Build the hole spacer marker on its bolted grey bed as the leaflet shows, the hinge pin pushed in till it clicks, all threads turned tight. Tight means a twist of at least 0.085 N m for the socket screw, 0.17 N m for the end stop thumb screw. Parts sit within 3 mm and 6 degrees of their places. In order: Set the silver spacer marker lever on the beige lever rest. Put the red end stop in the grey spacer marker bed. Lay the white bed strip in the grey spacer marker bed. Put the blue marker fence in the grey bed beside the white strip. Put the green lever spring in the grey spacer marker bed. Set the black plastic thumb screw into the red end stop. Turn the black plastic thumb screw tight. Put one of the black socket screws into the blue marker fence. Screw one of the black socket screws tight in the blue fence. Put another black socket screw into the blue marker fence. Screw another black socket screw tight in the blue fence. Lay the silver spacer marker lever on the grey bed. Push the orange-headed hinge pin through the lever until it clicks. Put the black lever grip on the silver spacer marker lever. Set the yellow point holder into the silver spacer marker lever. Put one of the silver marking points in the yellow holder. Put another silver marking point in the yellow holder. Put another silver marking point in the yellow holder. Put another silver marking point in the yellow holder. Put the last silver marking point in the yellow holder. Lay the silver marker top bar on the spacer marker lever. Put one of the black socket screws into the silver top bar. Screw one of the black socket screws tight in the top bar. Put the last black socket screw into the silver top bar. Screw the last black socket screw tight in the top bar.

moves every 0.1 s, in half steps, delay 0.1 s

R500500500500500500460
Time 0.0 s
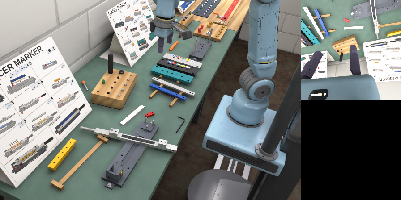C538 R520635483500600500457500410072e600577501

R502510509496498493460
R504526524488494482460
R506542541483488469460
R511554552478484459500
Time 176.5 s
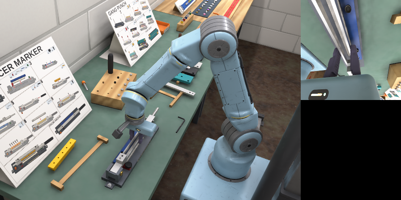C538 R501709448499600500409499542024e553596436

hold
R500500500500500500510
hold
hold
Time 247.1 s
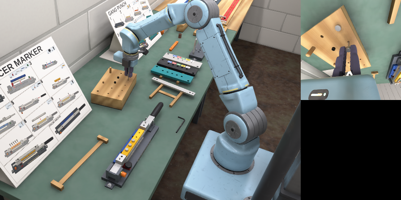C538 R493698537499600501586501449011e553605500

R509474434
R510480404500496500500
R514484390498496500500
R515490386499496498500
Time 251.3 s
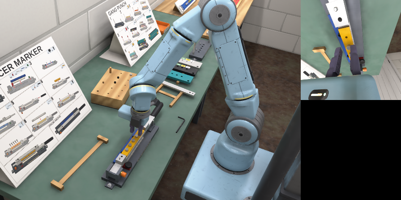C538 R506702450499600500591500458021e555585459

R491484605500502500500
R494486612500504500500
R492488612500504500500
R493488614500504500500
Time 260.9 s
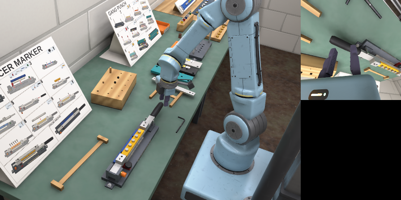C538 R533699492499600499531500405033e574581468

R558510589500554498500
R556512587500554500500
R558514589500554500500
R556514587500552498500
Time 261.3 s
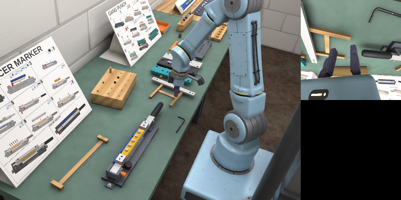C538 R546701512499600500490500400033e577583476

R553514582502550499500
R542512562502540499500
R529510547500528500500
R514506524500514500500
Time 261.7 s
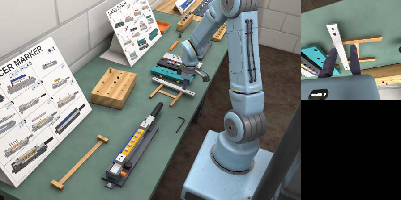C538 R557704529500600500455500411033e578587486

R506502508
hold
hold
R480506513e495508513
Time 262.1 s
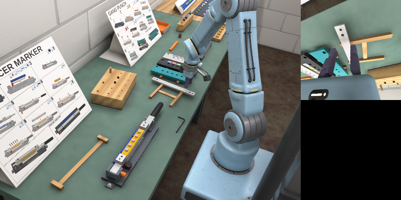C538 R559705532500600500450500413033e578587488

R458510526e481518526
R445516535
R443522537
R453528531
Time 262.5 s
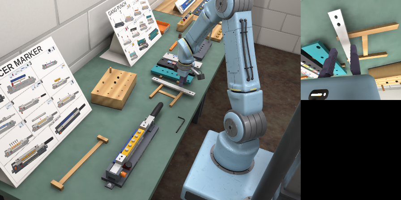C538 R552707537500600500450500413033e574591492

R465532522
R482528512
R495524505
R501514502
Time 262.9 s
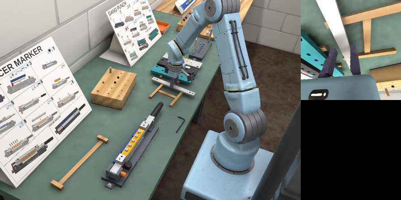C538 R544713542500600500450500413033e568597499

R501508502
hold
hold
R500500500500500500467
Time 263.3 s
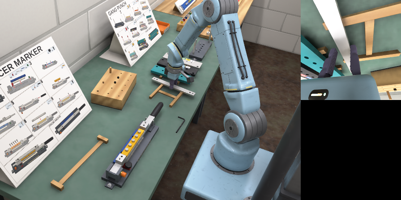C538 R544715542500600500450500413033e568598500

hold
hold
hold
hold
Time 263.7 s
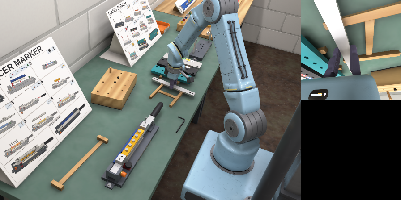C538 R544715542500600500450500413024e568598500

hold
hold
hold
R500490500
R497480495500502500500
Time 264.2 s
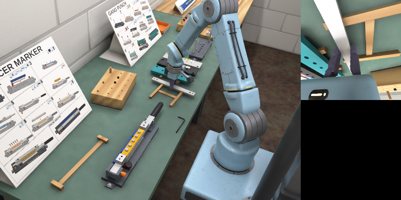C538 R544715542500600500450500413023e568598500

R488466474500514500500
R476458448500528500500
R466456425500538500500
R459460411500546500500
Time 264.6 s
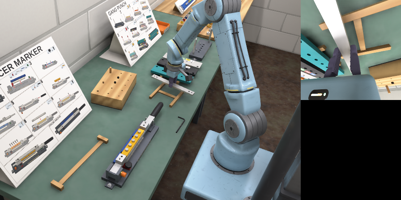C538 R541709537499600500441500419023e567593493

R456468406500548500500
R454474399500548500500
R453480401498548500500
R453482401498548500500
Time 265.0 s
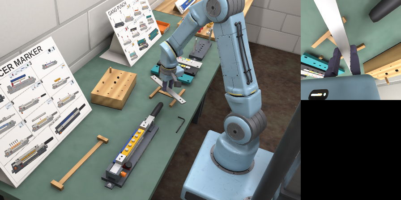C538 R532702516499600501416500445023e564586475

R453484401498548500500
R454486399500548500500
R454490399500548500500
R453490401500548500500
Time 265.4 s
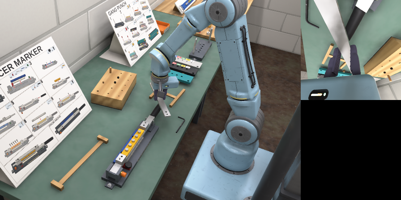C538 R522698494499600500402499479023e561583461

R452494399498550500500
R452496399498550500500
R453498401500548500500
R453502401500546500500
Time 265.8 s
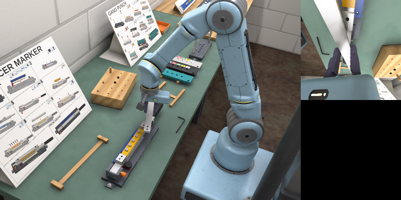C538 R512697471500600500401500516023e559582449

R452506399500534500500
R456510406500520500500
R467512427500510502500
R476512450
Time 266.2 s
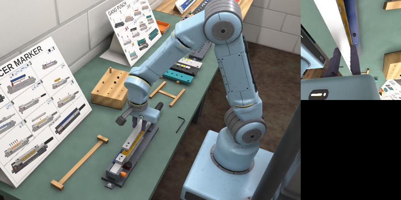C538 R502698450500600501408500540023e554585437

R488506476
R496502493
hold
hold
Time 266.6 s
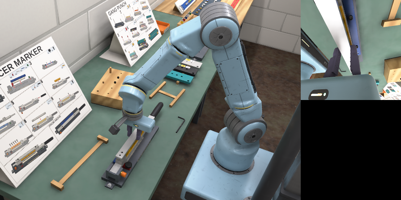C538 R499700443499600500409499542023e551586434

R500502500498500500500
R500506500
R500508502
R500510500
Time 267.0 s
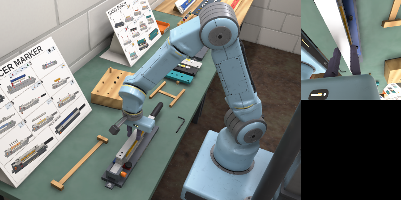C538 R499700443499600500409499542023e551586434

R500512500
R500512500
R500506500
R500502500
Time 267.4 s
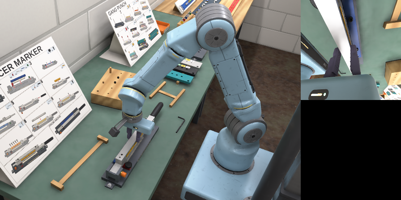C538 R499703443499600500409499542023e549587434

R500502500
hold
R500502500500500500510
R500502500500500500508
hold
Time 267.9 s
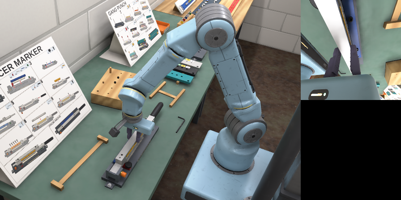C538 R499703443499600500409499542024e549587434

hold
hold
R498496501
R496492501
